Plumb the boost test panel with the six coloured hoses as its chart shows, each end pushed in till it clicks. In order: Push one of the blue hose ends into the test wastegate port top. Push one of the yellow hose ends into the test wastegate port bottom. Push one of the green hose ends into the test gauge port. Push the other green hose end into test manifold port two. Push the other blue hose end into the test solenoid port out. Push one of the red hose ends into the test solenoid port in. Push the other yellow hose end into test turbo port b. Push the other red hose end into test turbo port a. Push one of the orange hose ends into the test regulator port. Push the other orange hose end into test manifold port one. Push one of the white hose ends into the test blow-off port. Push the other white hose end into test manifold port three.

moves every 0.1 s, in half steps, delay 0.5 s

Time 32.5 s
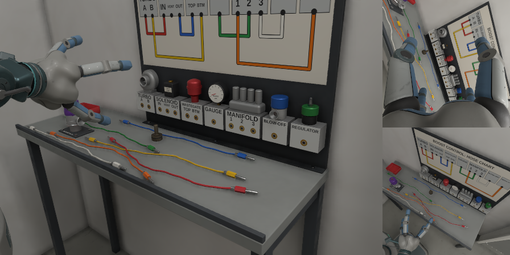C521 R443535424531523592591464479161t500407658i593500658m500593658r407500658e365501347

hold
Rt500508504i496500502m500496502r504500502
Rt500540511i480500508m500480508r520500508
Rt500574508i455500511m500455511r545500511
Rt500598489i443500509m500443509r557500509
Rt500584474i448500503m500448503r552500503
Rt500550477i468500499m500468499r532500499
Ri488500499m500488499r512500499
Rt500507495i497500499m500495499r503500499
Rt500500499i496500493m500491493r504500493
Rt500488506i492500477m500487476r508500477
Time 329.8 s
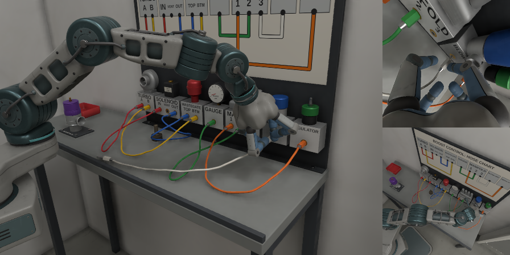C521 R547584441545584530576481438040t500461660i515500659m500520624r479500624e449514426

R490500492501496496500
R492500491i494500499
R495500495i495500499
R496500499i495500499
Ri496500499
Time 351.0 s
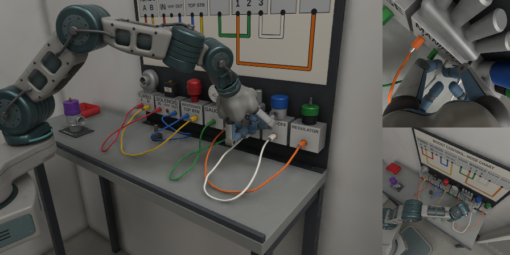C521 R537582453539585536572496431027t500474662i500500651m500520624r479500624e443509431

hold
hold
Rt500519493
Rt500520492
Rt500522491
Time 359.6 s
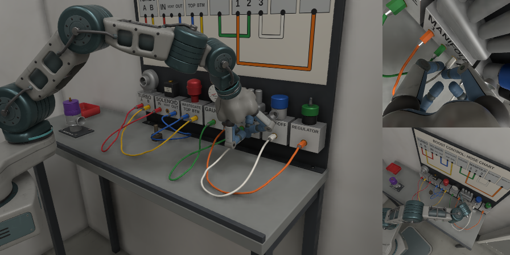C521 R534583452534587536578495438023t500478659i500500649m500520624r479500624e445508429

Ri486500491
Ri489500492
R498502500i496500495
Rt500499501i503500500
Rt500498502i507500504
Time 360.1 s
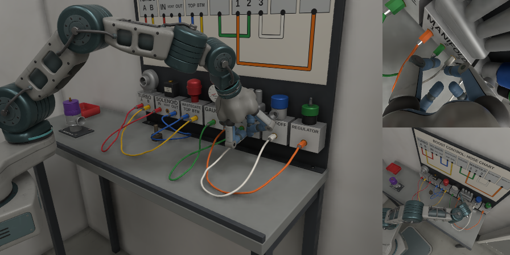C521 R535583452535587536578494438033t500469659i504500654m500520624r479500624e445508429

R495492497t500498503i507500504
R493482493t500497503i505500503
R485466482t500499501i503500502
R476452470t500504498
R466446457t500506496i502500501
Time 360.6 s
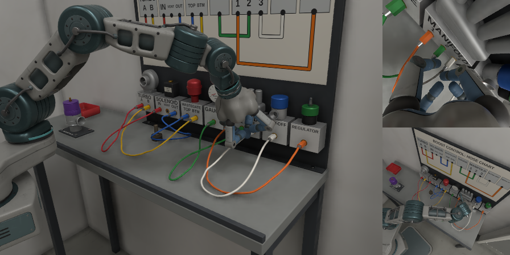C521 R534583452534587536578495438031t500471659i493500646m500520624r479500624e445508430

R459448455t500505497
R472466468t500503498i501500501
hold
hold
hold
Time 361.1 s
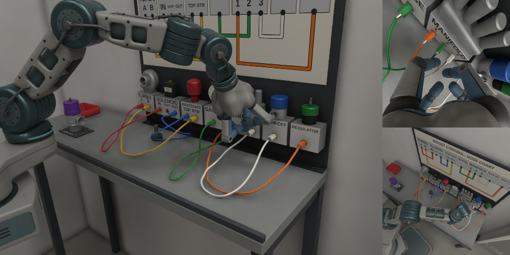C521 R532578450534587536578495438033t500469662i500500650m500520624r479500624e441505428

Rt500501500
R495494493
R477478472
R459462451
R449460440
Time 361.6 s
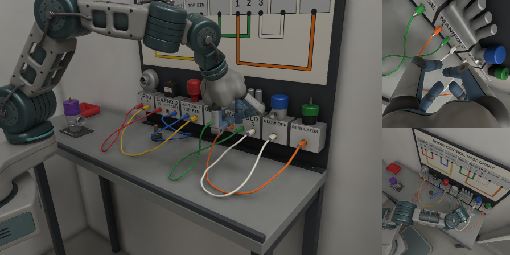C521 R526570442534587536578495438027t500475658i501500651m500520624r479500624e436500426

R451466442
R457472451
R464480460
R475488472
R487494484
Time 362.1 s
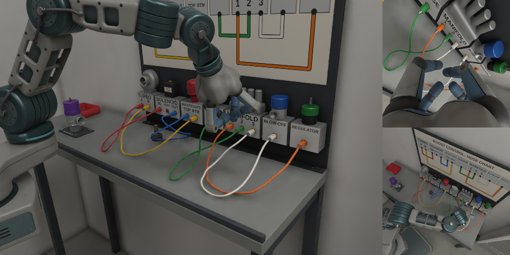C521 R521565437535587536578495438026t500476658i501500652m500520624r479500624e432497424

R495498493
hold
hold
hold
Rt500499500i502500501m500501501r499500501
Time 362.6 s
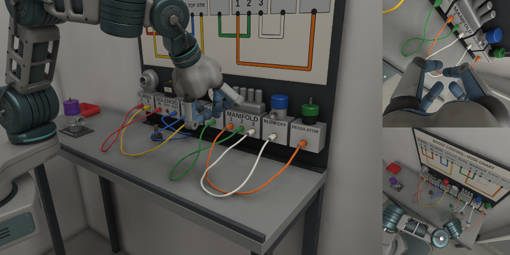C521 R511558425535587536578494438026t500476658i501500652m500520624r479500624e425493421

Rt500486504i518500508m500510515r491500515
Rt500463506i549500514m500534532r466500532
Rt500444503i572500510m500560533r441500533
Rt500446496i570500501m500563519r438500519
Rt500465493i553500492r456500504
Ri529500492m500523497r477500497
hold
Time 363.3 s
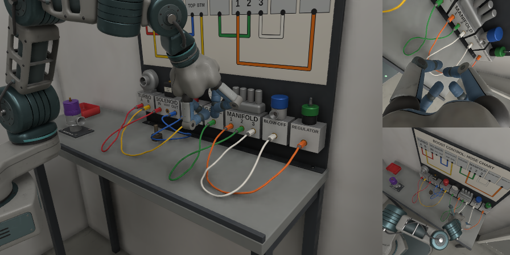C521 R510558424534587536578495438027t500475658i502500652m500521625r479500625e425493420

hold
Rm500501500
hold
hold
hold
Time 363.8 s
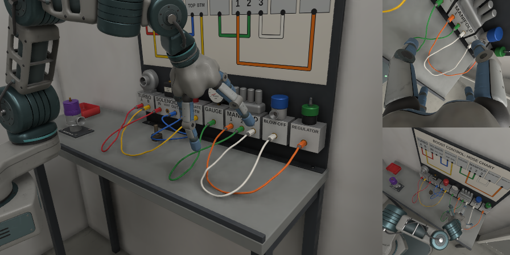C521 R510558424534587536578495438161t500408658i588500659m500590658r410500658e425493420

hold
hold
hold
hold
hold
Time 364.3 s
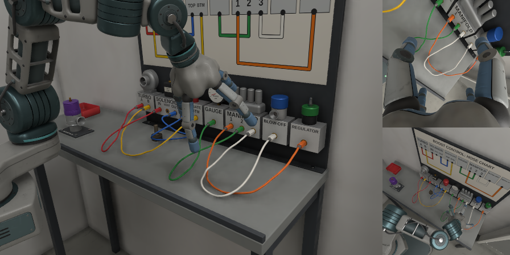C521 R510558424534587536578495438161t500407657i593500658m500594657r407500657e425493420

hold
hold
hold
hold
hold
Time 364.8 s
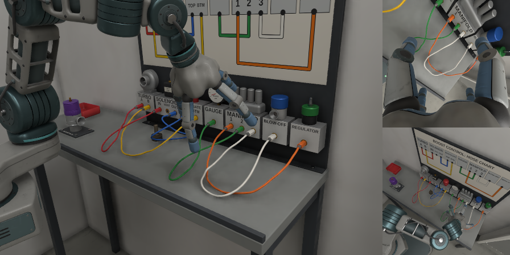C521 R510558424534587536578495438161t500407657i593500658m500594657r407500657e425493420

done
